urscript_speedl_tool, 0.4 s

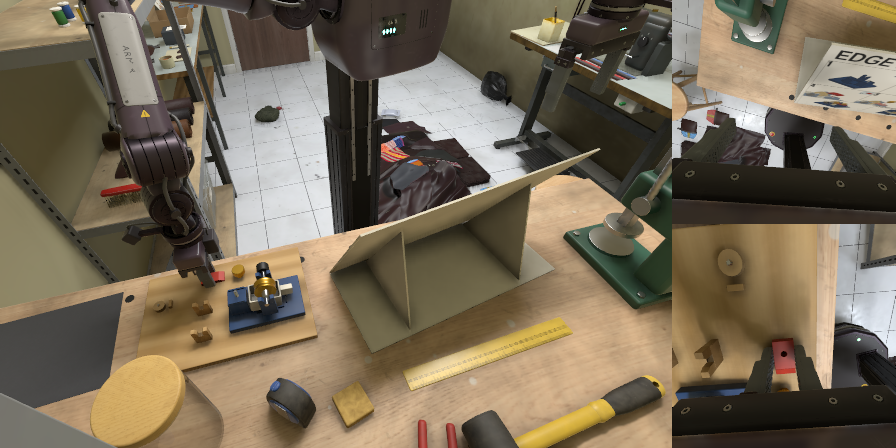R -294 558 421, 0 100 1, -25 -1 97, 24. L 396 281 571, 0 100 0, -90 0 -44, 110. Base. Camera 1466, -4 71 71, 100 6 0

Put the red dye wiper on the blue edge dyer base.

speedl(in_tool([0.000, -0.002, -0.015, 0.00, 0.00, 0.00]), a=5) # right
rq_move(255) # right
speedl(in_tool([0.000, 0.000, 0.000, 0.00, 0.00, 0.00]), a=5) # left
rq_move(0) # left
set_base([0.000, 0.000, 0.000])
